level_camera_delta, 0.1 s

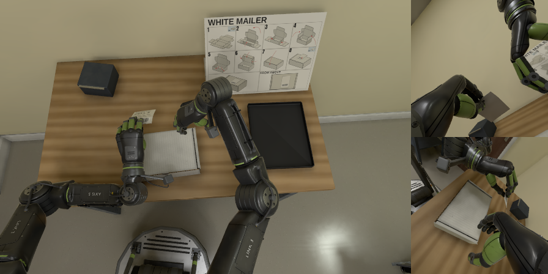R -33 791 328, 21 98 1, -98 21 -4, 60, tips 15 9 124, 21 84 125, 4 84 125, -12 85 122, -28 87 109. L -208 754 334, -7 47 88, 3 88 -47, 0, tips 15 -42 124, 20 -53 125, 3 -52 125, -12 -49 121, -27 -50 110. Base. Camera 938, 0 93 36, 100 0 0

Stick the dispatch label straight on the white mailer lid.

R500500500500500500501t500500500i500499500m500500500r500500500l500500500 L540504467504497500500t500492497i500504498m500502499r500500500l500500500 B500500500
